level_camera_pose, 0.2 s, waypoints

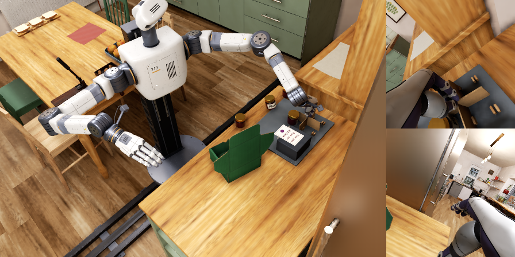R -259 935 712, 54 83 -15, 62 -51 -60, 96, tips 15 -12 123, 21 106 124, 4 106 125, -13 107 122, -28 104 102. L 425 1200 1103, 2 100 2, -70 2 -71, 0, tips 15 -42 124, 24 -50 125, 6 -49 124, -10 -41 61, -21 -40 54. Base. Camera 1288, -9 74 66, 99 12 0
R435734428554583485562449440096t500500500i500500500m500500500r500500500l500500500 L606800526502600502430502429000t500500500i500500500m500500500r500500500l500500500 B500500500

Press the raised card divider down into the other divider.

R436734428554583485562449440096 L606803526502600501430502429000t503476489i496512495m499510495r500499498l500499498
